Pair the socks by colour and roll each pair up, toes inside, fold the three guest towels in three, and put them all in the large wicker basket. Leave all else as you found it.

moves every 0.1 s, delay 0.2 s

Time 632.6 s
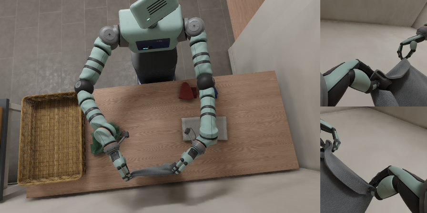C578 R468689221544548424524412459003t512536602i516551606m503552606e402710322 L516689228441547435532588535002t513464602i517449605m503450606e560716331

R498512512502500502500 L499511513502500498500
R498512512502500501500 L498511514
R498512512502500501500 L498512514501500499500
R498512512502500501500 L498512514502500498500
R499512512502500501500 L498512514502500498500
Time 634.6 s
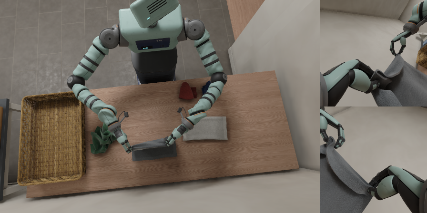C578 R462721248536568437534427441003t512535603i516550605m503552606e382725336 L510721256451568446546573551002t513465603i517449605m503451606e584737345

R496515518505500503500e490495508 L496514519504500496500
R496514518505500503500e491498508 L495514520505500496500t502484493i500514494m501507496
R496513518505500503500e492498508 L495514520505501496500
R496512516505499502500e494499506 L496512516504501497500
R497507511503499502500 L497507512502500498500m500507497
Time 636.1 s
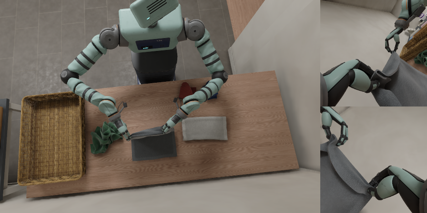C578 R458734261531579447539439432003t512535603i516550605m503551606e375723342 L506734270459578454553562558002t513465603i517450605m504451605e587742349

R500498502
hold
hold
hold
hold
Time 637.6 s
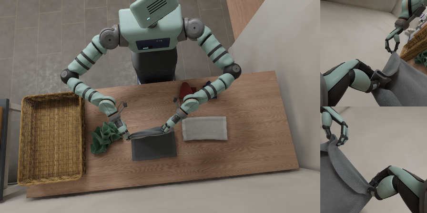C578 R458734261531579447539439432003t512535603i516550605m503551606e375723342 L506734270458578454552562558002t513465603i517450605m504451605e596718348

hold
hold
R499501504501500501500 L500501505501500499500
R499505508 L499505509502501498500
R498508513503501502500 L498508513503501497500
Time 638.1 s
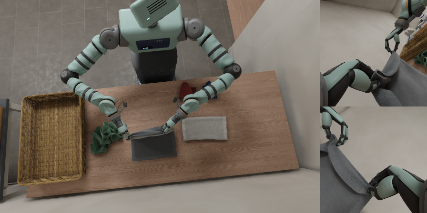C578 R458734262531579447539439431003t512535603i516550605m503551606e374723343 L506734270459579454553562558002t513465603i517450605m504451605e596718348

R497511516504501503500 L497511517504501496500
R497513517505501503500 L497512518505501496500
R497513516505501503500 L497513517505502496500
R497512515505501503500 L497513517504502496500
R497513516506501503500 L497513516505501495500e499495499
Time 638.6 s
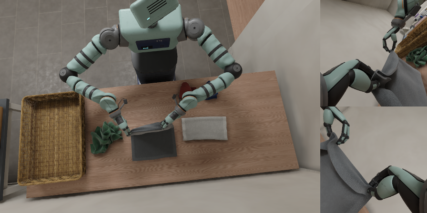C578 R457741269526584452541445427003t512535603i516550605m503551606e372723346 L504741278463584461558554561002t513465603i517450605m504451605e597718349

R498514516506500503500 L497514516505501495500e498493498
R498514515506500503500 L497513516505502495500e499496499
R497514515507501504500 L498514516505502495500e498499498
R497513515507501504500t503516493 L498514516505501495500
R498514515506501504500 L497514516505501494500
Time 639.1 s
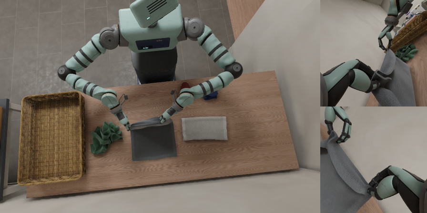C578 R455750277521590461543456421003t512534603i516550605m503551606e370723348 L503749287470590470564543564002t513465603i517450605m504451605e597716348

R498514515506501504500 L497513515505501494500
R498514515507501503500 L497514516506501494500
R498515515508502503500 L497515515506501494500i500513495
R498515514508502504500 L498515515506502494500
R498514513508501504500 L498514514506502494500
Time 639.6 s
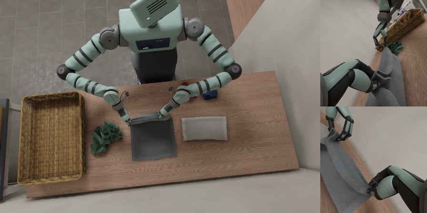C578 R453759285514595473543470415003t512534603i516549605m503551605e369723349 L501758295479596480569529566002t513466603i517451605m504451605e594716347

R498512511506501503500m500492497 L498512511505501495500
R499508508504501503500 L499508509503500496500
R500503505 L500503506
R500499502501500500500
hold
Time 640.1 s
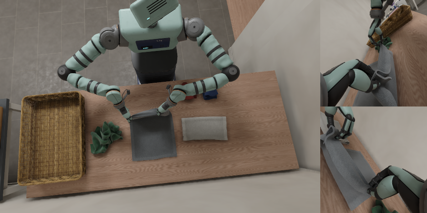C578 R452766291507598483543482412003t511533603i516549605m503550605e370724348 L500766301488599488572517567002t514466604i518451605m504451605e592716345

hold
hold
hold
R500501500502500501500 L500501498502500499500
R500504498504500502500 L500505496503500497500
R499507496505500503500 L499508494504499495500
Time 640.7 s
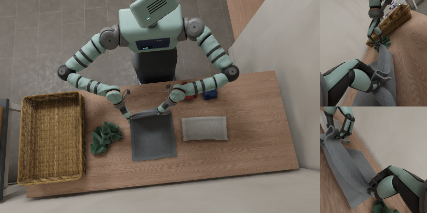C578 R452766291507599485543484411003t511533603i516549605m503550605e370724348 L500766301488599490572515567002t514466604i518451605m504451605e592716344

R499510495507500504500 L498510492505499494500
R499511494508500504500 L498510490506499494500
R499510494508500504500 L499510490506499494500
R499509493508500504500 L499510489506499494500
R500508492508500504500 L500510489506499493500
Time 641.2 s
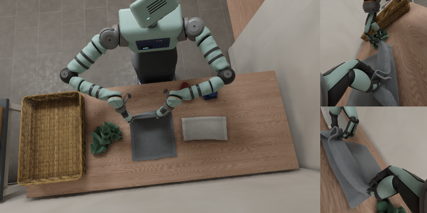C578 R451773289500600499544499410003t512533604i516548605m503549605e374724343 L499773296499600500572501569002t514466604i518451605m504451605e584714339

R500509491508501504500m501493497 L500508488506499493500
R500508490508501504500 L500508487506498493500
R500508490508501504500 L500509487506498493500
R500509491508501504500 L500509487506498494500
R500509491508501504500 L500509488505498494500
